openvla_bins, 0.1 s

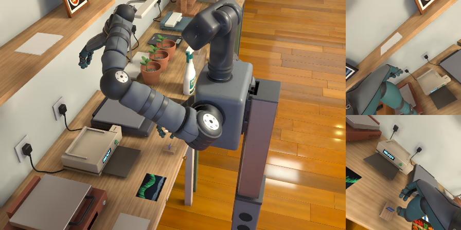R -23 88 1607, -4 77 63, -96 -21 20, 22, tips 15 29 124, 24 66 125, 6 65 125, -10 41 66, -21 39 59. L -237 -170 1239, 1 79 62, 96 17 -23, 96, tips 15 12 123, 21 -106 124, 4 -106 125, -13 -107 122, -28 -104 102. Camera 1158, -1 -78 -62

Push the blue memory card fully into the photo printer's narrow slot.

130 133 129 128 128 128 57 128 128 128 128 128 128 128 128 128 128 128 128 128 128 128 128 128 128 128 128 128 255 128 128 128 128 128 128 128 128 128 128 128 128 128 128 128
